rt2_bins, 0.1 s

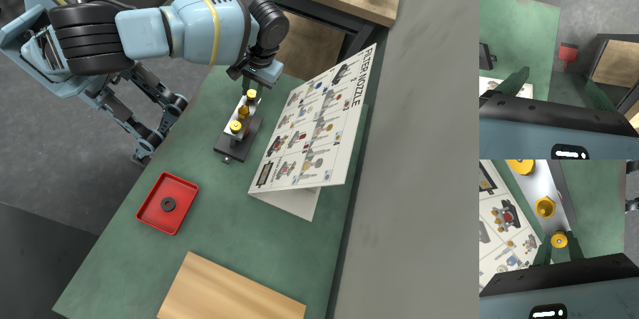R 560 -68 137, 0 1 -100, -99 10 0, 29. L 487 221 197, 0 0 -100, 0 100 0, 110. Base. Camera 674 -512 650, -10 43 -90, 90 43 10

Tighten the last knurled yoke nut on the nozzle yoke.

0 129 128 128 129 127 118 206 128 128 128 128 128 128 0 128 128 128
